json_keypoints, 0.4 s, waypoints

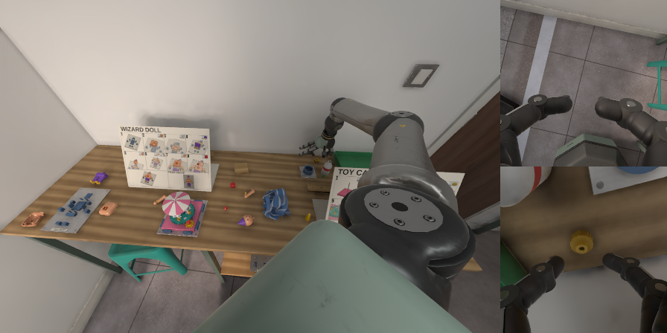R 425 -777 54, 11 -15 -98, 78 62 -1, 38, tips 0 -29 145, 23 100 132, 0 27 146, -23 101 131. L 275 597 73, 26 36 -89, 82 -58 1, 20, tips 0 20 129, 23 -103 129, 0 -18 130, -23 -103 129. Base. Head -38 46. Camera 115 -50 676, 55 -43 -72, -62 -79 0
{"right": {"points": [411.5, -758.8, 171.9, 402.1, -794.8, 54.2, 447.3, -759.0, 53.8], "thumb": [0.0, -28.5, 144.8], "index": [23.0, 99.8, 131.7], "middle": [0.0, 26.8, 146.4], "ring": [-23.0, 100.7, 131.0]}, "left": {"points": [242.9, 553.5, 179.9, 291.0, 585.5, 72.9, 258.2, 608.8, 72.6], "thumb": [0.0, 19.9, 128.7], "index": [23.0, -102.5, 129.1], "middle": [0.0, -18.0, 130.5], "ring": [-23.0, -102.7, 128.7]}, "base": [0.0, 0.0, 0.000], "head": [-0.663, 0.802]}

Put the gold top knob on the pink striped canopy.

{"right": {"points": [411.6, -759.2, 136.3, 402.4, -795.1, 18.6, 447.4, -759.4, 18.2], "thumb": [0.0, -28.2, 144.9], "index": [23.0, 103.7, 127.8], "middle": [0.0, 26.6, 145.9], "ring": [-23.0, 103.6, 128.0]}, "left": {"points": [243.3, 553.6, 179.8, 291.5, 585.4, 72.7, 258.4, 608.9, 72.5], "thumb": [0.0, 20.6, 128.8], "index": [23.0, -102.1, 129.7], "middle": [0.0, -18.3, 130.4], "ring": [-23.0, -102.8, 128.6]}, "base": [-0.1, -0.1, 0.001], "head": [-0.661, 0.802]}
